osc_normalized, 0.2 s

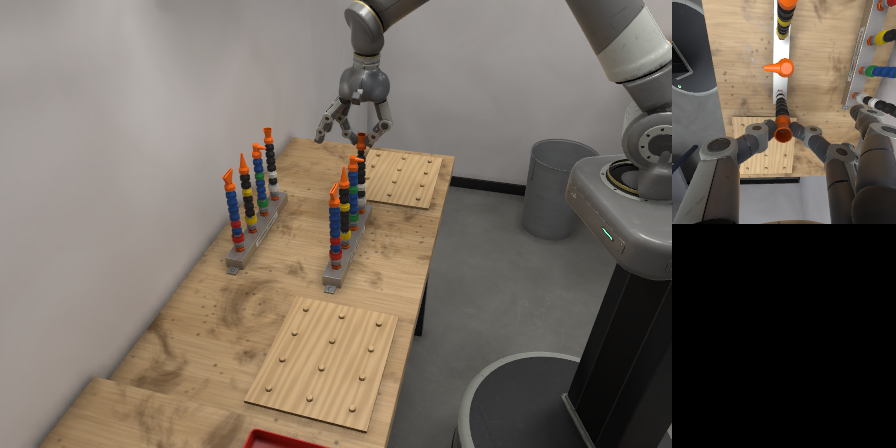R 525 -368 238, 5 -2 -100, 91 -40 6, 12, tips 0 -20 176, 30 95 176, 0 15 178, -30 95 176. Base. Camera 708 776 840, -8 -80 -60, -99 12 -2

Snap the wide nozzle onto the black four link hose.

[-0.003, 0.000, -0.056, 0.000, 0.000, 0.014, 0.99, 0.000, 0.000, 0.000, 0.000, 0.000, 0.000, 0.000, 0.000, 0.000, 0.000, 0.000, 0.000, 0.000, 0.000, 0.000]
